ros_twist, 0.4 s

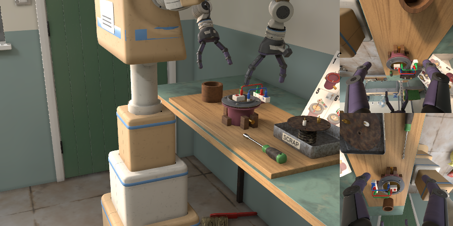R 332 -283 226, -6 18 -98, -100 -1 6, 120, tips 0 -68 146, 0 68 147. L 325 58 213, 3 -49 -87, 100 5 0, 120, tips 0 70 146, 0 -67 147. Base. Camera -442 -1405 591, 34 88 -34, 93 -37 -1

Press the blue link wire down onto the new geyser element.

right_twist: {linear: {x: -0.085, y: -0.178, z: 0.043}, angular: {x: 0.25, y: -0.12, z: 0.00}}
right_gripper: {position: 0.120}
right_thumb: {thumb_x: 0.000, thumb_y: 0.000, thumb_z: 0.000}
right_index: {index_x: 0.000, index_y: 0.000, index_z: 0.000}
left_twist: {linear: {x: -0.003, y: 0.027, z: 0.019}, angular: {x: 0.01, y: 0.01, z: -0.06}}
left_gripper: {position: 0.120}
left_thumb: {thumb_x: 0.000, thumb_y: -0.005, thumb_z: 0.000}
left_index: {index_x: 0.000, index_y: 0.000, index_z: 0.000}
cmd_vel: {linear: {x: 0.000, y: 0.000}, angular: {z: 0.000}}
